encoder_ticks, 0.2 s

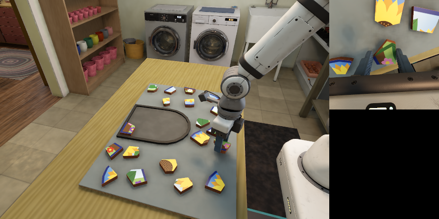R joints 1 8 141 3 31 17, 377 19 58, 0 0 -100, -35 -94 -1, 47. Torso joints 492. Camera 423 511 539, 23 -77 -60, -96 -28 -1
2061,2140,3649,2081,2405,2237,47,492

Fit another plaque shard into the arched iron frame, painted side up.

2078,2199,3539,2077,2457,2389,42,492
